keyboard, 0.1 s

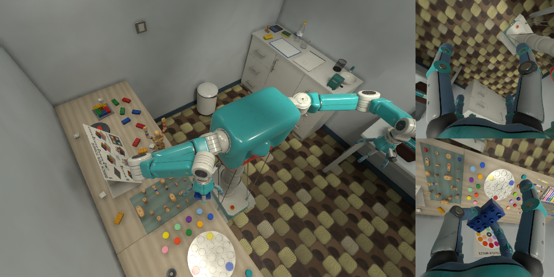R 36 819 260, 4 99 -13, 7 -14 -99, 25, tips 0 -17 122, 76 0 121, 0 21 122, -78 0 121. L 823 804 465, 0 100 0, -86 0 -51, 126, tips 0 73 123, 73 0 123, 0 -73 123, -73 0 123. Base. Camera 1321, 6 84 54, 100 -7 0

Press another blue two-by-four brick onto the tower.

R> x14 B -7 0 0.0
